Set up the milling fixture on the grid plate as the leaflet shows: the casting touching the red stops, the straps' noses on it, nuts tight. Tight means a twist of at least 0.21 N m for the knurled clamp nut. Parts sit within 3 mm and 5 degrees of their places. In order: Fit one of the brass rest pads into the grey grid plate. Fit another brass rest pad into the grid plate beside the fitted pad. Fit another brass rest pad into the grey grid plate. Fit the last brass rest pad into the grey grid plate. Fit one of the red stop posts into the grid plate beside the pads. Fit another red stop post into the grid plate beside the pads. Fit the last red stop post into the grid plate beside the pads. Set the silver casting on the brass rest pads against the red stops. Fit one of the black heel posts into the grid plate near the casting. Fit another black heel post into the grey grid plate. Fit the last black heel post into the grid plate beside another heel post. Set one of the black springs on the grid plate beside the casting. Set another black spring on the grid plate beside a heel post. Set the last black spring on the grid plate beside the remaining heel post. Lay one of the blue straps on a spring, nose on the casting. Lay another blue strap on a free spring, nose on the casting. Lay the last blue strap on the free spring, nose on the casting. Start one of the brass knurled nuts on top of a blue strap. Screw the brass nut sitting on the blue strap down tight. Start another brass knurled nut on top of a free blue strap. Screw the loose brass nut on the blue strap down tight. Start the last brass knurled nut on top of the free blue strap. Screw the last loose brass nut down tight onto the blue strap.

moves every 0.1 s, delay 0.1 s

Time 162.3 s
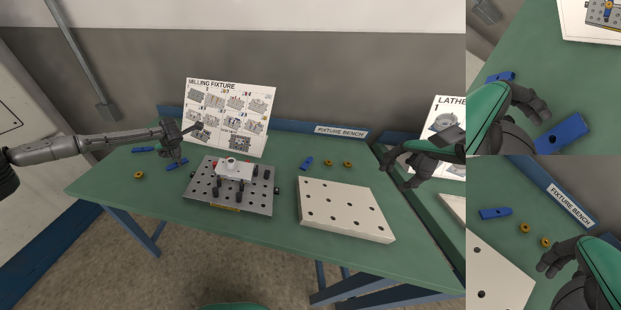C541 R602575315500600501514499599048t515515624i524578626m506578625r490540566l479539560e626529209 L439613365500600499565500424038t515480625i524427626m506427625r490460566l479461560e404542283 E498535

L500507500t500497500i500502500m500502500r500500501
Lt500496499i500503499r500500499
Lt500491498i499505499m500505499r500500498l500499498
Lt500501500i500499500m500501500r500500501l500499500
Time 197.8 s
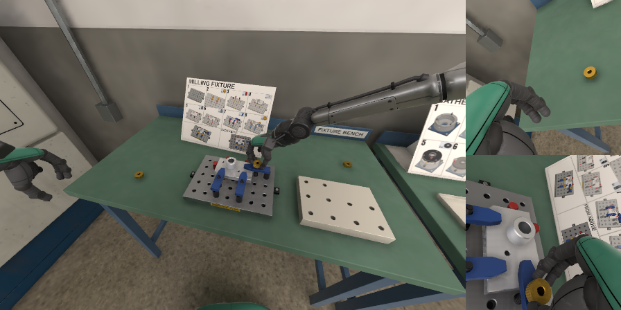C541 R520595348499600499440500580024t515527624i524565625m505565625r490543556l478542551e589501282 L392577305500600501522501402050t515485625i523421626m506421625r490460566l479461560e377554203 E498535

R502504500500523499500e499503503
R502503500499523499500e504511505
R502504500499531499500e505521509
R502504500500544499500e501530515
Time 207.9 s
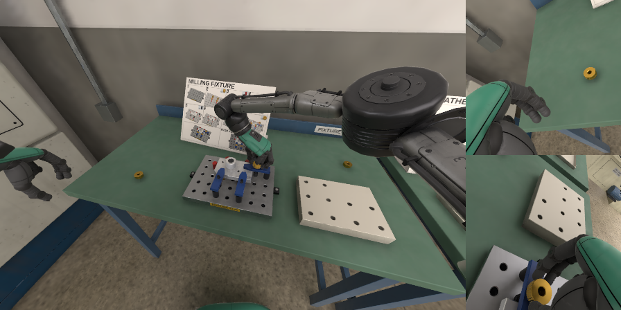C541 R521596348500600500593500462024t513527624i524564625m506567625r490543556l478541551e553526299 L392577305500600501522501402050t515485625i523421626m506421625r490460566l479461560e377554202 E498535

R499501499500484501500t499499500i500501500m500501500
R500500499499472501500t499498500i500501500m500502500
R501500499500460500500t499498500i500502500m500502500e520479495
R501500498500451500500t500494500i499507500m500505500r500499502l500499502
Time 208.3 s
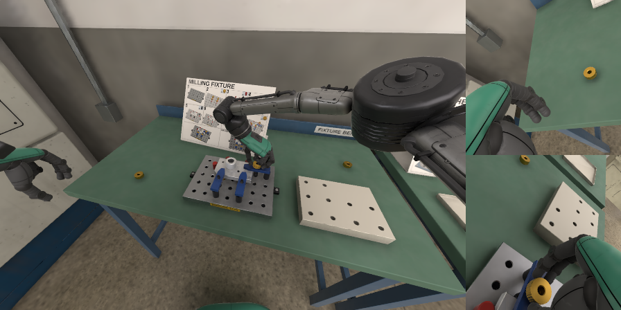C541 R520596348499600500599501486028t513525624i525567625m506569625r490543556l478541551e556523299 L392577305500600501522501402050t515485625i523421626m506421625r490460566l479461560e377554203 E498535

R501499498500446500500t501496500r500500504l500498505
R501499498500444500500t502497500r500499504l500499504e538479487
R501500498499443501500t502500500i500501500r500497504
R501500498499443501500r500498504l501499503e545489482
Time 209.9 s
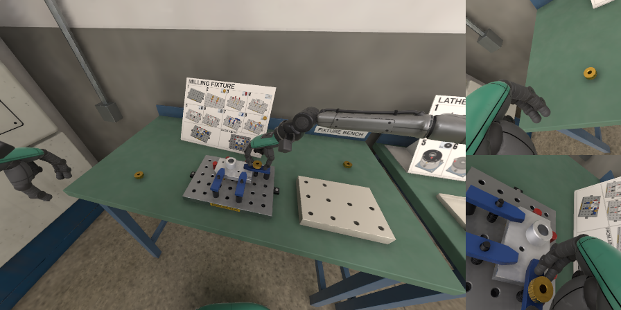C541 R521596347501600500411500545038t515520624i524573626m506573626r490540566l479539560e603531282 L392577305500600501522501402050t515485625i523421626m506421625r490460566l479461560e377554203 E498535

R500501501499450500500
R499499502500445501500
R499500501500443501500
R499500501500443500500e442499527
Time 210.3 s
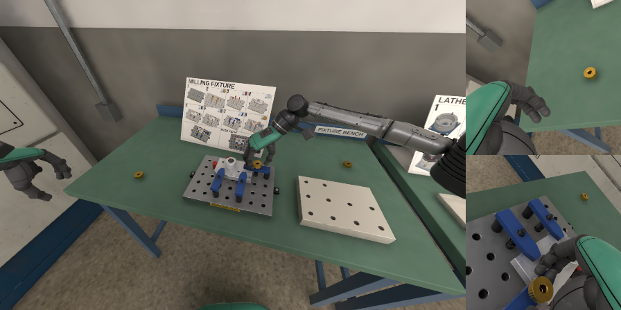C541 R522596347500600500407500463038t515520624i524573626m506573626r490540566l479539560e587543293 L392577305500600501522501402050t515485625i523421626m506421625r490460566l479461560e377554202 E498535

R499499501500443499500
R499498502501443499500e435492517
R499499501501445499500
R500498501501448498500e449491505
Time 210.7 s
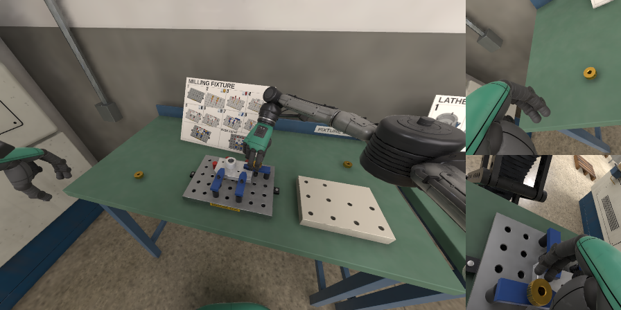C541 R521596347498600500457499410038t515520624i524573626m506573626r490540566l479539560e567541299 L392577305500600501522501402050t515485625i523421626m506421625r490460566l479461560e377554202 E498535

R500498501501455498500e461486502
R501498501501463498500e475484500
R501499501501475498500
hold
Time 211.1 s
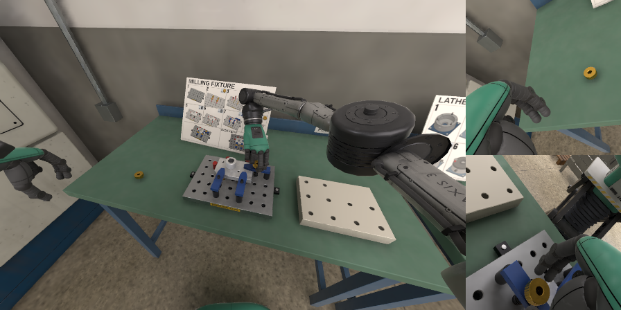C541 R521596347499600500523500403038t515520624i524573626m506573626r490540566l479539560e551536300 L392577305500600501522501402050t515485625i523421626m506421625r490460566l479461560e377554203 E498535

R501499500
R501499500500500499500
hold
hold
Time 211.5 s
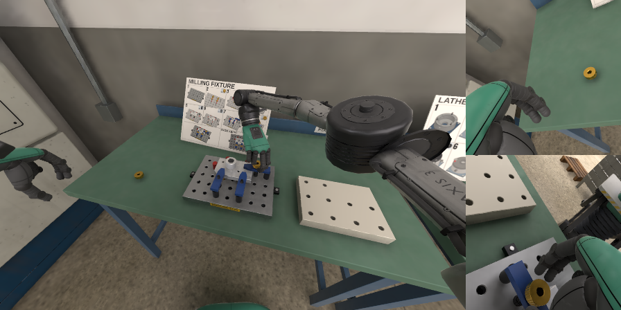C541 R521596347500600500532500405038t515520624i524573626m506573626r490540566l479539560e550535300 L392577305500600501522501402050t515485625i523421626m506421625r490460566l479461560e377554203 E498535

Ri500499500m500499500
R500500501500501500500t500504501i500494500m500494500
R500500501500502500500
R500499500500503500500t500504500i500494500m500494500
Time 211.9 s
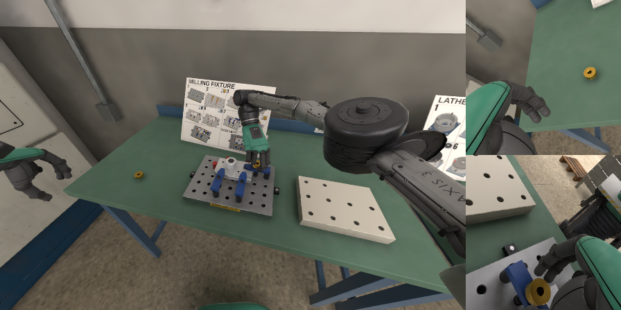C541 R521596348500600500531500405031t515523625i524569626m506569626r490540566l479539560e549536300 L392577305500600501522501402050t515485625i523421626m506421625r490460566l479461560e377554203 E498535

R500499500501506500500t500506500i500494500m500494500
R500500500501515500500t500506500i500494500m500499500
R500500500500525500500t500501500i499498500m500498499
R500501500500538500500t502511497i499494498m500493497r500500499l500501499e522500500
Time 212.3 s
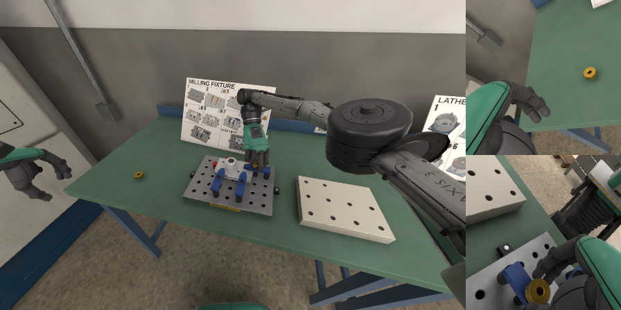C541 R521596348500600501515501401026t514525625i525566626m506568626r490540566l479539560e550536300 L392577305500600501522501402050t515485625i523421626m506421625r490460566l479461560e377554203 E498535

R500501500500549500500t503521493i498489496m499487495r500500497l501500497
R500501501501554501500t504526491i498486495m499486494e554494495
R501501500501555501500t503527490i497485495m499485494r500500497l501501497
R501500500500555501500r500500497l501501497
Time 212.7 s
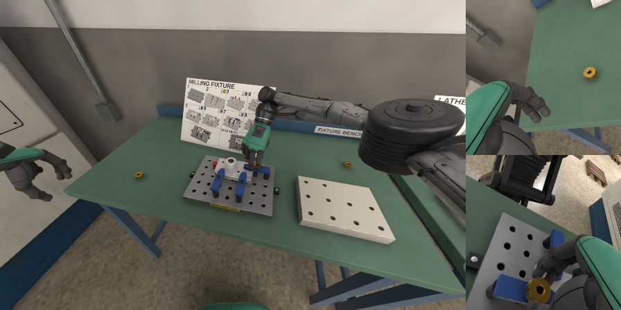C541 R521596348501600501446501416024t515527624i525566625m506566625r490540563l479539557e565535300 L392577305500600501522501402050t515485625i523421626m506421625r490460566l479461560e377554203 E498535

R500500501500555501500e557491479
R500501501501555500500r500500497l500500498
R500501500501555500500e544482474
R501501500501551501500r500501497l500500498
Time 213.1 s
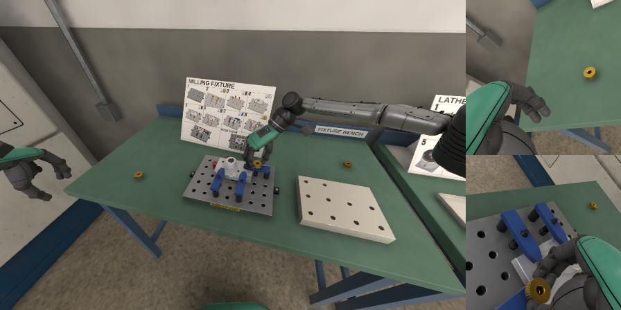C541 R521596348502600500400502493024t515527624i524565625m506566625r490540560l479540554e594529289 L392577305500600501522501402050t515485625i523421626m506421625r490460566l479461560e377554203 E498535

R501501501501546501500
R501501501501541500500e507469487
R501501501501534500500m500487495r499501498l500501499 Le500500500
R500501501500530500500e486460496
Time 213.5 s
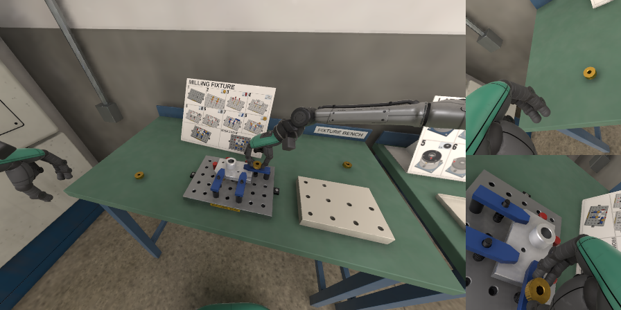C541 R521597348500600500412500547024t516527624i524565625m506566625r490541558l479540552e599522284 L392578305500600501522501402050t515485625i523421626m506421625r490460566l479461560e377555203 E498535

R501501501500529499500
R502501501500527499500e468455498
R502501500500526499500r500502499l500501499e477474499
R502501500499525499500e491493501
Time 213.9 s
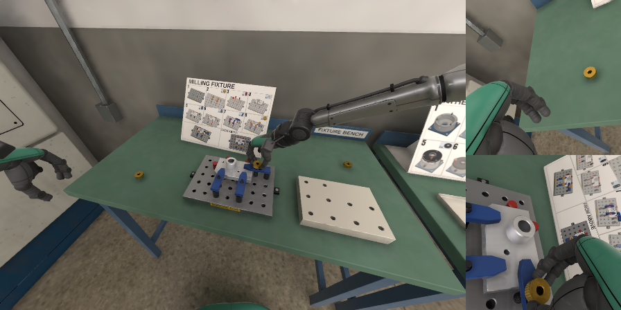C541 R521596348500600500441500581024t515527624i524565625m506566625r490542556l478541551e589501282 L392577305500600501522501402050t515485625i523421626m506421625r490460566l479461560e377554203 E498535

R502501501500525499500e500506504
R502502501500528500500e505516507
R501502501500539499500e504525512
R501501501500550499500e494532519
